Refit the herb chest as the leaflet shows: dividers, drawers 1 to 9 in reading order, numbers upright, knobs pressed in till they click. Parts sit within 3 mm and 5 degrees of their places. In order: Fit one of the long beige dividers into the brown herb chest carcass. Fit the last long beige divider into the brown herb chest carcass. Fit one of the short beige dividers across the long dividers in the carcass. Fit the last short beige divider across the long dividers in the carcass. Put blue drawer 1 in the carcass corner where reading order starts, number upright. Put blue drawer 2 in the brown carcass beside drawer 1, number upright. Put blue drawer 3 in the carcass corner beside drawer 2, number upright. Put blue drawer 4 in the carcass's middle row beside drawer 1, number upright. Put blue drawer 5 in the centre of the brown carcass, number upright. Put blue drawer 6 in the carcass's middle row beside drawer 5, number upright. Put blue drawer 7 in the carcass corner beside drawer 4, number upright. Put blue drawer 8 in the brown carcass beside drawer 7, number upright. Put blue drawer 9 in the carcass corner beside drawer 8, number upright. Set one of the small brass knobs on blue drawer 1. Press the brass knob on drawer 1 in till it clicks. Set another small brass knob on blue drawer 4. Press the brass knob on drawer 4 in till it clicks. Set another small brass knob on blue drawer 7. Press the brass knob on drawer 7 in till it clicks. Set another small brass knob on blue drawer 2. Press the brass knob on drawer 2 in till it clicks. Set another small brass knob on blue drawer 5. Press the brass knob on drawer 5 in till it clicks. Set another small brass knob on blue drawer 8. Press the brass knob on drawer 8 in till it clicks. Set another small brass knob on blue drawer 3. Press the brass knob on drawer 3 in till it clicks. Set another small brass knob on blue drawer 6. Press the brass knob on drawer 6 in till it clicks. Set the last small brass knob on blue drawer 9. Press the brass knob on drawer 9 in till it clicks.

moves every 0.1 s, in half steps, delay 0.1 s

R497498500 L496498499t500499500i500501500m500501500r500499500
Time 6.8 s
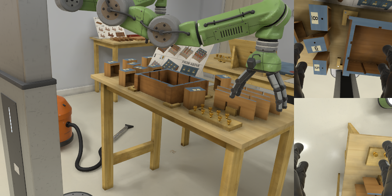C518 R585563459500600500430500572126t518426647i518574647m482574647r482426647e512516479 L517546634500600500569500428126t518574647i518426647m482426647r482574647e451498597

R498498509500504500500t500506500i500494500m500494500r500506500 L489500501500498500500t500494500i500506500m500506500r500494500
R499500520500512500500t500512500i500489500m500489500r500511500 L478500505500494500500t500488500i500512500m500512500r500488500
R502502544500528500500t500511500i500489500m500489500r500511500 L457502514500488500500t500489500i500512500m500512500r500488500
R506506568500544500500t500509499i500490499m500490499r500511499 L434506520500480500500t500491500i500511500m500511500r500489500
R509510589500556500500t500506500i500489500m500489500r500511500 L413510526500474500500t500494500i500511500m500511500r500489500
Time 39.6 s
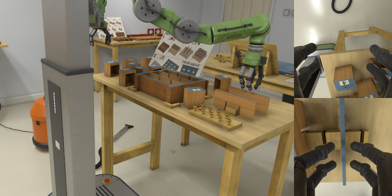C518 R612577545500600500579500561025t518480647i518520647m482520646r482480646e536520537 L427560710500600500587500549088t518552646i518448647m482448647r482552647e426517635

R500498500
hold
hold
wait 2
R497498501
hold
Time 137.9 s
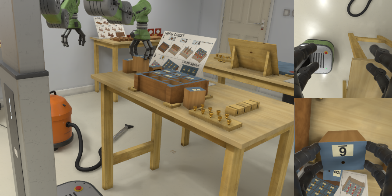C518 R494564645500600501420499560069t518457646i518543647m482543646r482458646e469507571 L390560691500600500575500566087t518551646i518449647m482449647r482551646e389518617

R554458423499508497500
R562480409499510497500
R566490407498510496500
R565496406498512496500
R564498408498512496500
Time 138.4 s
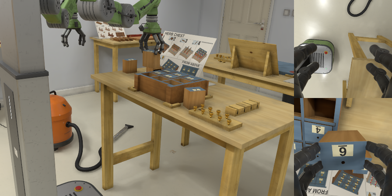C518 R509556624503600502425501567069t518457646i518543647m482543646r482458646e471510558 L390560691500600500575500566087t518551646i518449647m482449647r482551646e389518617

R565498409498510496500
R566496407499510494500
R566496407499510494500
R565498406498510496500
R565498406498512496500
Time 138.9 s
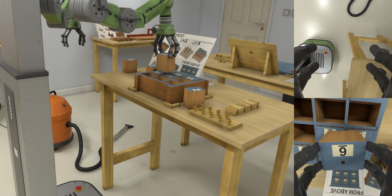C518 R526555601507600502432504573069t518457646i518543647m482543646r482458646e474513544 L390560691500600500575500566087t518551646i518449647m482449647r482551646e389518617

R564498408499512494500
R559500414499510494500
R551506426498508496500
R531516453
R510522481
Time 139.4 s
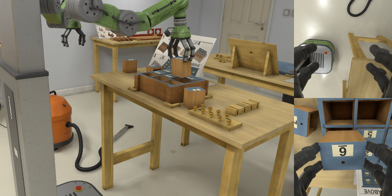C518 R541556581511599501439506579069t518457646i518543647m482543646r482458646e476515534 L390560691500600500575500566087t518551646i518449647m482449647r482551646e389519617

R501516496
R501504498501502498500
hold
hold
R497500498
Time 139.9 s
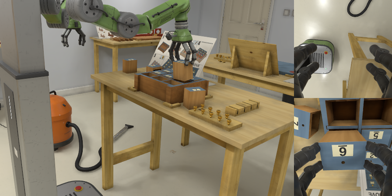C518 R543559579511599501440506580069t518457646i518543647m482543646r482458646e476517533 L390560691500600500575500566087t518551646i518449647m482449647r482551646e389519617

R497502498
R499506497
R499508497
R496506499
R493502500
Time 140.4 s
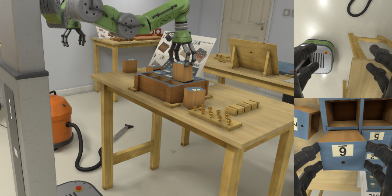C518 R542560579511599501440506580069t518457646i518543647m482543646r482458646e476518533 L390560691500600500575500566087t518551646i518449647m482449647r482551646e389519617

R500504500500498507500
R508506498500500514500
R514510497499500516500
R514512497500500514500
R508506498
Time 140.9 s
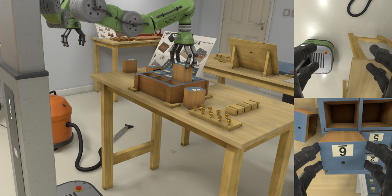C518 R543562579503600500439502579069t518457646i518543647m482543646r482457646e480516535 L390560691500600500575500566087t518551646i518449647m482449647r482551646e389519617

hold
R498496496
hold
R499500497
R501508498
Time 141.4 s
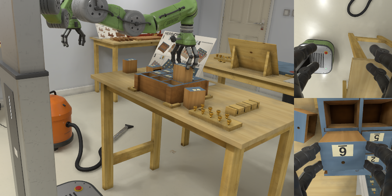C518 R544563579500600500439500579069t518457646i518543647m482543646r482457646e482515536 L390560691500600500575500566087t518551646i518449647m482449647r482551646e389519617

R501518498
R499536497
R498548496
R497546498
R498536499
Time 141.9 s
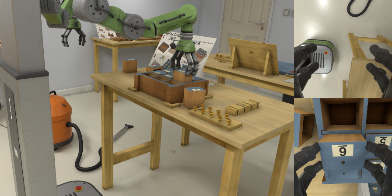C518 R545572579500600500439500579069t518457646i518543647m482543646r482457646e481518535 L390560691500600500575500566087t518551646i518449647m482449647r482551646e389519617

R499526497
R499520497
R499510497
hold
hold
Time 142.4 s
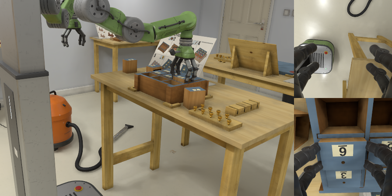C518 R545578579500600500439500579069t518457646i518543647m482543646r482457646e481521535 L390560691500600500575500566087t518551646i518449647m482449647r482551646e389519617

Rt500522496i500467493m500467493r500533493
Rt500507499i500489499m500488499r500512499
Rt500499500i500501500m500501500r500499500
Rt500499500i500501500m500501500r500499500
Rt500499500i500502500m500502500r500499500
Rt500498500i500502500m500502500r500498500
Rt500495500i500505500m500505500r500495500
hold
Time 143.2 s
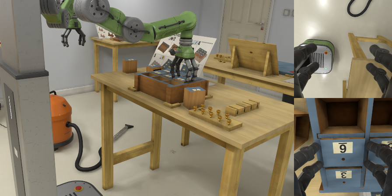C518 R545578579500600500439500579076t518454646i518546647m482546646r482454646e481521535 L390560691500600500575500566087t518551646i518449647m482449647r482551646e389519617

Rt500497500i500503500m500503500r500497500
hold
R498498499
R498486499
R502474494500496500500t500498500i500502500m500502500r500498500
R507474476500474500500
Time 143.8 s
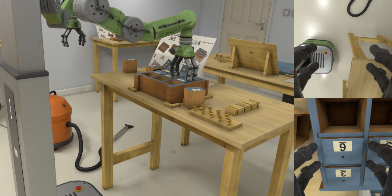C518 R545576579500600500439500579083t518450646i518549647m482549647r482451647e481521535 L390560691500600500575500566087t518551646i518449647m482449647r482551646e389519617

R514482454500450500500
R518492437500430500500
R521502428500418500500
R524508424500412500500
R524508424498412499500
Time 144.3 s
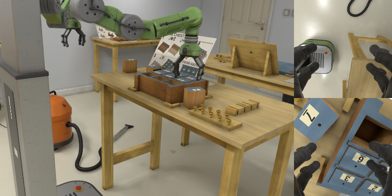C518 R549573565500600501406500534086t518448646i518551647m482551647r482449647e481518530 L390560691500600500575500566087t518551646i518449647m482449647r482551646e389519617

R520508429498416499500
R518506437498426499500
R514504454500446500500
R507502471500466500500
R504500486498484499500e502492497
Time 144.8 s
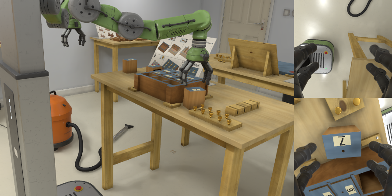C518 R554575550500600501404500471086t518448646i518551647m482551647r482449647e481517524 L390560691500600500575500566087t518551646i518449647m482449647r482551646e389519617

Re502494501
hold
hold
R497506498
R497516498
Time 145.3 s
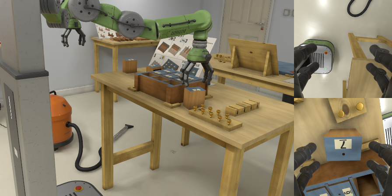C518 R555575549500600500406500467086t518448646i518551647m482551647r482449647e481516524 L390560691500600500575500566087t518551646i518449647m482449647r482551646e389518617

R498526499
R498530499
R498528499
R498520499t500505500i500498500m500497500r500503500
R498510499t500507500i500495500m500495500r500505500
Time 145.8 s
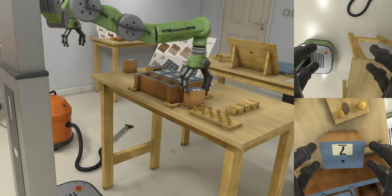C518 R554582549500600500405500467086t518449646i518551647m482551647r482449647e481518524 L390560691500600500575500566087t518551646i518449647m482449647r482551646e389518617

Rt500506500m500495500r500505500
Ri500495500m500495500r500505500
Ri500495500m500495500r500505500
Ri500495500m500495500r500505500
Rt500502500i500499500m500499500r500501500
Rt500499500i500501500
Rt500510500i500484499m500484499r500516499
Rt500521497i500468494m500468494r500532494
R498498499t500530494i500457488m500457488r500544488
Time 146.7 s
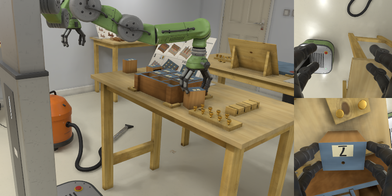C518 R554583549500600500405500467073t518455647i518544647m482544647r482456647e481519524 L390560691500600500575500566087t518551646i518449647m482449647r482551646e389518617

R498488499
R498472499
R499446497r500542488
R498424499
R495406504500504500500
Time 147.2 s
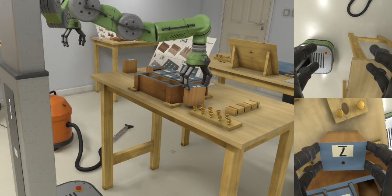C518 R554578549500600500405500467069t518457646i518542647m482543646r482457647e481517524 L390560691500600500575500566087t518551646i518449647m482449647r482551646e389518617

R486402510500508500500
R468414529502520501500
R450434551502534501500
R437460566503546499500
R430480573506550499500e463508512
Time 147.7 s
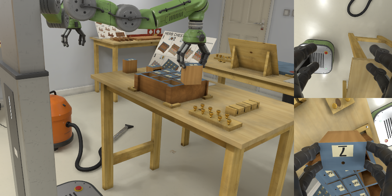C518 R548555555501600501402501482069t518457646i518542647m482542646r482457646e478510525 L390560691500600500575500566087t518551646i518449647m482449647r482551646e389518617

R425492577506550499500e462512511
R425494577504552498500
R426494576504552498500
R426494576504552498500
R426494576504552498500
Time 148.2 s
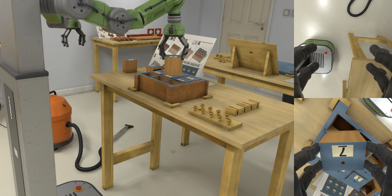C518 R529552575506600503404505529069t518457646i518542647m482542646r482457646e468514528 L390560691500600500575500566087t518551646i518449647m482449647r482551646e389518617

R426492576504552498500
R426492576504550498500
R428496572504548498500e490500534
R440514561502542497500e488504528
R453534546501532498500
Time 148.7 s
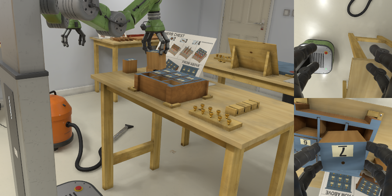C518 R512551594510599502425506566069t518457646i518542647m482542646r482457646e464516535 L390560691500600500575500566087t518551646i518449647m482449647r482551646e389518617

R473538523502518501500
R491528506
R499516497
hold
hold
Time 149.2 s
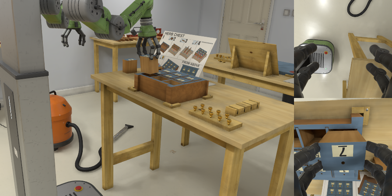C518 R503559603511599500440507579069t518457646i518542647m482542646r482457646e462520538 L390560691500600500575500566087t518551646i518449647m482449647r482551646e389519617

hold
R502502497501500498500
R503508495
R501510496
R499510497
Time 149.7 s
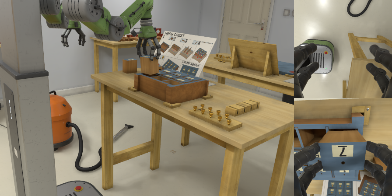C518 R504559603512599501440507579069t518457646i518542647m482542646r482457646e462521537 L390560691500600500575500566087t518551646i518449647m482449647r482551646e389519617

R497504498
R494502498
R499504497500500507500
R509508497500500514500
R514510497501500517500
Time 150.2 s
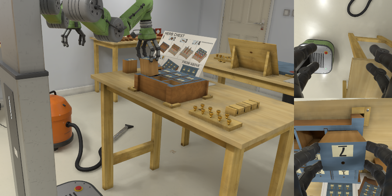C518 R503561603511599501439506579069t518457646i518542647m482542646r482457646e462522537 L390560691500600500575500566087t518551646i518449647m482449647r482551646e389519617

R514510497500500514500
R509504497
R502500497
L498498496
hold
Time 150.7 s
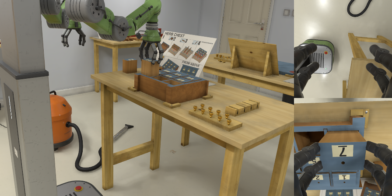C518 R506564603500600500439500579069t518457646i518542647m482542646r482457646e466521539 L390560691500600500575500566087t518551646i518449647m482449647r482551646e389519617

hold
R501508498
R501520498
R499538497
R499550497
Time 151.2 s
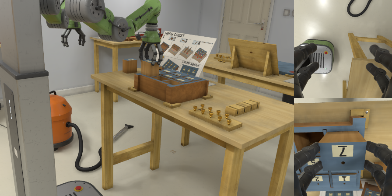C518 R506566603500600500439500579069t518457646i518542647m482542646r482457646e466522539 L390560691500600500575500566087t518551646i518449647m482449647r482551646e389519617

R499550497
R499540497
R499530497
R499520497
R499510497
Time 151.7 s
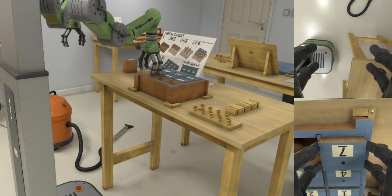C518 R506577603500600500439500579069t518457646i518542647m482542646r482457646e465527538 L390560691500600500575500566087t518551646i518449647m482449647r482551646e389519617

hold
hold
Rt500521496i500468493m500468493r500533493 L511500495
Rt500507499i500489499m500489499r500512499 L527502492
Rt500499500i500501500m500501500r500499500 L553504489
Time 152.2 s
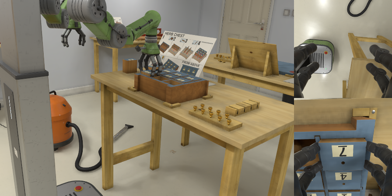C518 R506579603501600500439500579069t518457646i518542647m482543646r482457646e465528538 L391560691500600500575500566087t518551646i518449647m482449647r482551646e389519617

Rt500499500i500501500m500501500r500499500 L575506485
Rt500498500i500501500m500501500r500498500 L591508481
Rt500498500i500502500m500502500r500499500 L603510479
Rt500495500i500506500m500505500r500495500 L605510479
R499496497t500496500i500507500m500506500 L605510479
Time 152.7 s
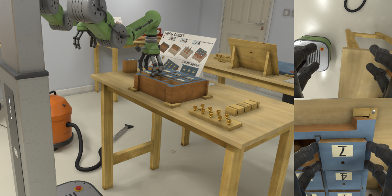C518 R506579603501600500439500579074t518454646i518544647m482545646r482454646e465528538 L411563687500600500575500566087t518551646i518449647m482449647r482551646e394521615

R499486497i500507500m500507500r500497500 L604510478
R501474496t500505500i500497500m500497500r500504500 L603510475
R509458487500502500500t500511500i500489500m500488500r500510500 L604510473
R523448472499506502500t500513500i500488500r500512500 L604510473
R546460452499512502500t500510500i500488500m500488500r500512500 L603510472
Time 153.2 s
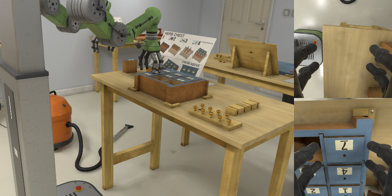C518 R507574602501600500440500580074t518455646i518546647m482546647r482454647e465526538 L439566682499600500575501566087t518551646i518449647m482449647r482551646e403524617

R566482433500516500500t500511500i500488500m500488500r500512500 L604510470
R575492423500518500500t500511500i500488500m500488500r500512500 L603510468
R576492421500518500500t500511500i500488500m500488500r500512500 L603508468
R575492423498518499500t500511500i500488500m500488500r500512500 L600508468
R572492423498518499500t500507499i500490498m500490498r500510498 L600510468
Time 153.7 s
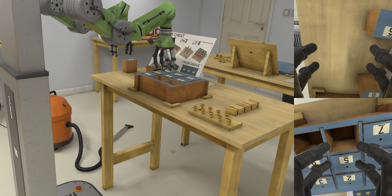C518 R523568585500600501451499587039t518473646i518528647m482528647r482472647e469524533 L467569674499600500575501566087t518551646i518449647m482449647r482551646e416524620

R570492419498518499500t500501500i500498500m500499500r500501500 L600510468
R564492415498518499500t500501500i500497500m500498500r500502500e525486481 L600510465
R557492411498520499500t500510497i500485495m500486495r500514495 L599510463
R549492405500520500500t500501500i500499500m500499500r500501500 L599510463
R541492402500520500500t500505499i500493498m500493498r500507498 L591508464
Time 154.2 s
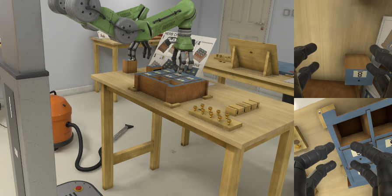C518 R542566563500600501467499594020t518481646i518517646m482518645r482482646e475521527 L495573665499600500575501566087t518551646i518449647m482449647r482551646e432519622

R531492398498520499500t500496502i500507503m500507503r500493503 L580506469
R521490396498520499500 L557504480
R512490395498518499500m500505502r500495502 L532500488
R503490394497518501500 L511500495
R496490394497518501500 L500498500
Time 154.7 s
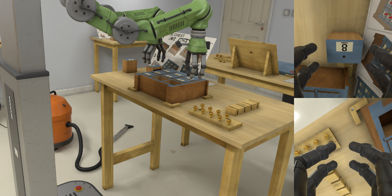C518 R550564536500600501485499599021t518481646i518518647m482519646r482481646e477521519 L514575658499600500575501566087t518551646i518449647m482449647r482551646e445512622

R489492394497518501500i500501500
R486492395498518499500
R485492396498518499500
R485492396497518501500
R485492404499516502500
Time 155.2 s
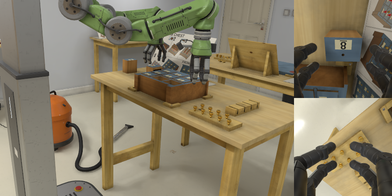C518 R548562508500600501501499600022t518481647i518519647m482519647r482481647e474520512 L514575658500600500575500566087t518551646i518449647m482449647r482551646e445512622

R486492416499514502500
R489494440498512499500
R494496462
R495498482
R496498495499502502500
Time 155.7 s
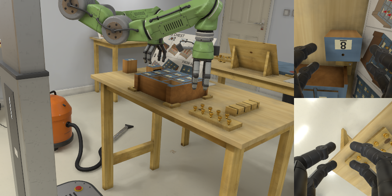C518 R546561489500600501513499599022t518481647i518519647m482519647r482481647e473519507 L514575658500600500575500566087t518551646i518449647m482449647r482551646e445512622

R496498502
hold
hold
hold
L494498501
R496498502 L493500503
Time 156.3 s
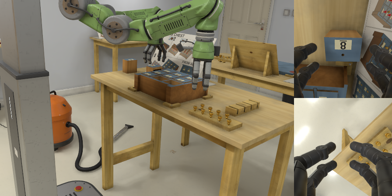C518 R546561488499600500514500599022t518481647i518519647m482519647r482481647e474519506 L514575658500600500575500566087t518551646i518449647m482449647r482551646e445512622

hold
hold
L497498501
hold
L498502499500498500500
L498510499
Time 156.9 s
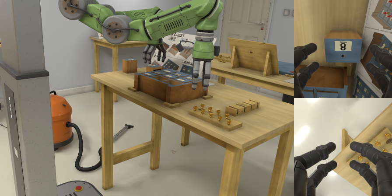C518 R545561488499600500514500599022t518481647i518519647m482519647r482481647e474519507 L514575659500600500575500566087t518551646i518449647m482449647r482551646e445512622

L498520499
L497528501
L497530501
L497524501
L496514499t500492500i500505500m500505500r500494500
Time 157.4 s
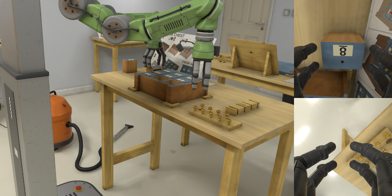C518 R545561488499600500514500599022t518481647i518519647m482519647r482481647e474519507 L514582658500600500575500566087t518551646i518449647m482449647r482551646e446512622

L497504501
Li500505500m500505500
Lt500499500i500505500m500505500r500495500
Li500505500m500505500r500495500
Li500505500m500505500r500495500
Lt500498500i500507500m500507500r500492500
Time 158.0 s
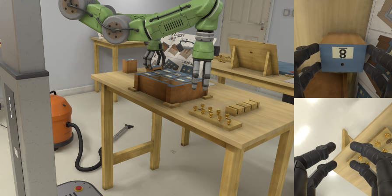C518 R545561488499600500514500599022t518481647i518519647m482519647r482481647e474519507 L514583659500600500575500566074t518545646i518455646m482455647r482544646e446512622

Lt500486499i500523497m500523497r500476497
Lt500475496i500538491m500538491r500461491
Lt500472495i500541489m500542489r500457488
L496492499
L496478499
L497456501
L496430499
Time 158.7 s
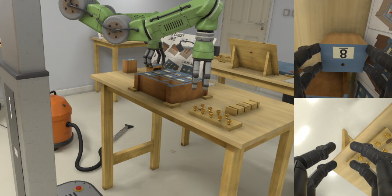C518 R546561488499600500514500599022t518481647i518519647m482519647r482481647e474519507 L514580659500600500575500566069t518543646i518458646m482458646r482543646e445512622

L497408491500494500500
L498398474500486500500
L499414447498470499500
L503446416499452497500
L503474394499440497500
